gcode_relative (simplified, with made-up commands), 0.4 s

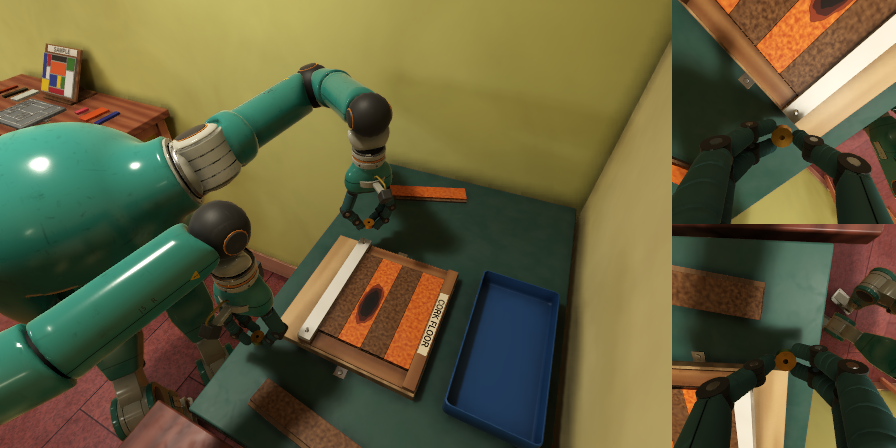R 339 203 43, 1 1 -100, -79 -62 -1, 14, tips 0 -17 145, 12 16 146, -12 14 146. L 218 493 60, 0 0 -100, -21 -98 0, 15, tips 0 17 145, 12 -16 147, -12 -15 146. Base. Camera 700 172 585, -66 34 -68, 49 87 -5

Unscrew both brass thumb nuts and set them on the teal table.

T1 G91 G1 X-0.7 Y-3.0 Z-31.9 A-0.1 B0.1 C-12.8 S0.1
T1 M100 (thumb) 0.0 -0.8 0.8
T1 M100 (index) 0.0 0.9 1.0
T1 M100 (middle) 0.0 1.7 0.7
T2 G91 G1 X-11.9 Y13.9 Z1.1 A-0.1 B0.0 C-46.1 S0.0
